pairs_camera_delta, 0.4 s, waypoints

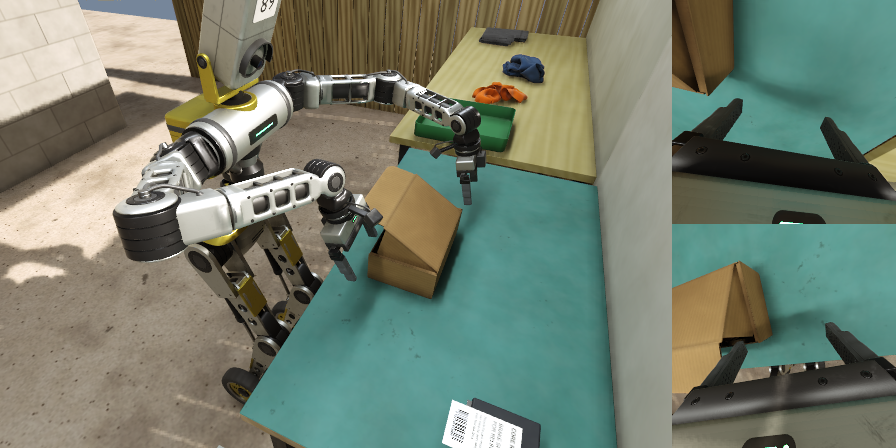R 54 61 820, 36 68 63, -41 73 -55, 110. L 388 -101 1116, 27 79 55, 38 -61 69, 110. Base. Camera 745, -1 -76 -65

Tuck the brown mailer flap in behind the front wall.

R: position x=+5 y=-77 z=+14 rotation rx=-6.1 ry=-5.3 rz=+5.3 | L: position x=+27 y=+18 z=-44 rotation rx=+11.0 ry=+1.0 rz=-3.1 grip=+1 | base forward=+0 left=+0 turn_left=+0.0
